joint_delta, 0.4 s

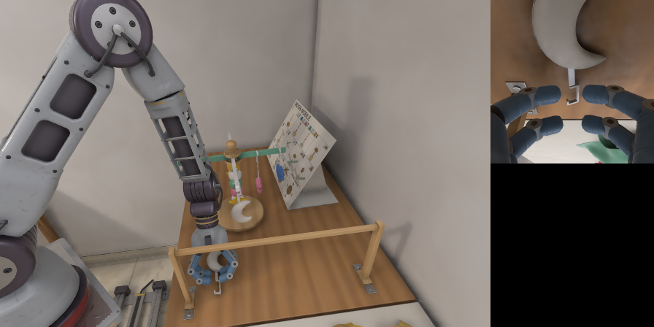R joints 16 39 132 -50 32 76, 591 -192 780, -31 -33 -89, 73 -68 0, 20, tips 18 -18 131, 18 18 131, -18 17 131, -18 -18 131. Torso joints 387. Base. Camera 364 -535 1382, 63 56 -53, 63 -78 -8

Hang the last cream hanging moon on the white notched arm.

R499506499491496509500t500501499i500500500m500500500r500500500 B500500500
